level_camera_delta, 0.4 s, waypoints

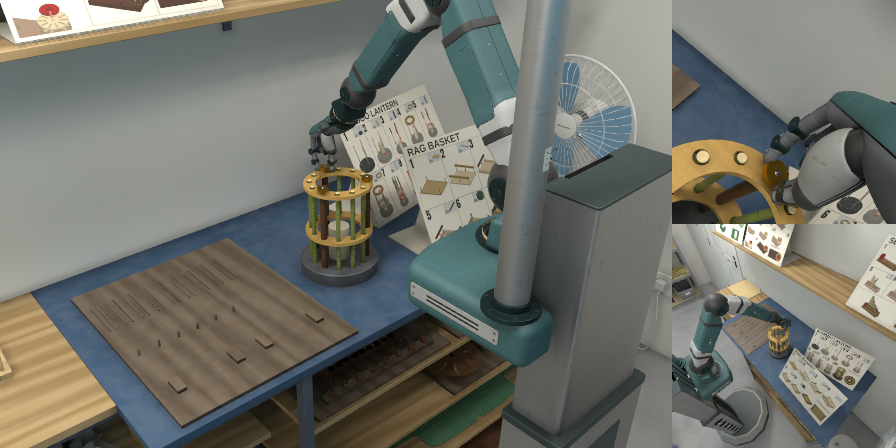R -39 669 1498, 0 100 0, -58 0 82, 3, tips 2 34 124, 26 58 126, 6 45 69. Base. Camera 1764, -1 48 88, 100 2 0

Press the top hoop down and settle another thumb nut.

R501500500500500500497t517513496i493489495m500500501 B500500501
